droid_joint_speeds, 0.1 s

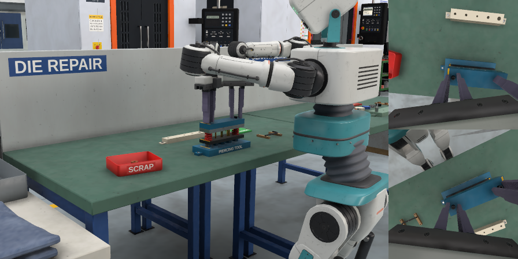R joints 103 13 -93 87 -77 90 114, 449 -5 131, 0 0 -100, 63 78 0, 22. L joints 101 34 -92 97 100 -93 -110, 468 144 132, 0 0 -100, 12 -99 0, 22. Torso joints 374. Base. Camera -593 1431 448, 65 -73 -21, -75 -66 1

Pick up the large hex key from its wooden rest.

[0.00, 0.00, 0.00, 0.00, 0.00, 0.00, -0.05, 0.82, 0.00, 0.00, 0.00, 0.00, 0.01, -0.01, 0.03, 0.83, 0.000, 0.000, 0.000, 0.00]
